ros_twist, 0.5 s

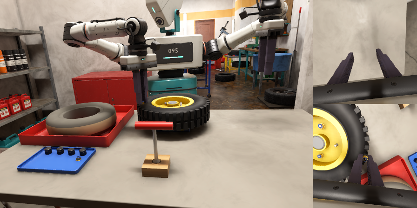R 441 -172 993, 0 -1 -100, 57 -82 1, 13. L 468 283 1077, 0 0 -100, -97 25 0, 62. Base. Camera 1179 -169 1197, -95 6 -29, 8 99 -6

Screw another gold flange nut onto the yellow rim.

right_twist: {linear: {x: -0.117, y: 0.214, z: 0.001}, angular: {x: -0.01, y: 0.01, z: 1.01}}
right_gripper: {position: 0.004}
left_twist: {linear: {x: 0.000, y: 0.000, z: 0.000}, angular: {x: 0.00, y: 0.00, z: 0.00}}
left_gripper: {position: 0.062}
cmd_vel: {linear: {x: 0.000, y: 0.000}, angular: {z: 0.000}}
